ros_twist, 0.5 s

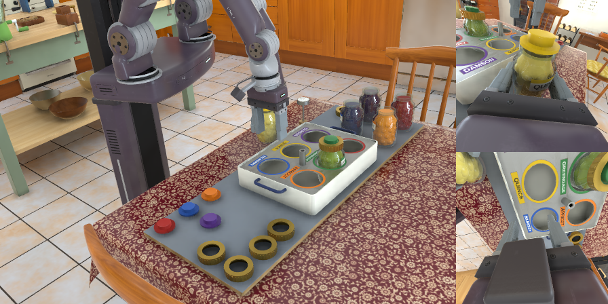R 458 -225 144, 4 1 -100, 93 -36 3, 62. L 393 -73 76, 17 -97 -17, -98 -17 0, 70. Base. Camera 796 -1200 660, -38 79 -48, 92 38 -10

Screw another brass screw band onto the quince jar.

right_twist: {linear: {x: 0.092, y: -0.225, z: -0.065}, angular: {x: -0.13, y: -0.01, z: 0.73}}
right_gripper: {position: 0.067}
left_twist: {linear: {x: 0.000, y: -0.001, z: 0.000}, angular: {x: 0.00, y: 0.00, z: 0.00}}
left_gripper: {position: 0.058}
cmd_vel: {linear: {x: 0.000, y: 0.000}, angular: {z: 0.000}}
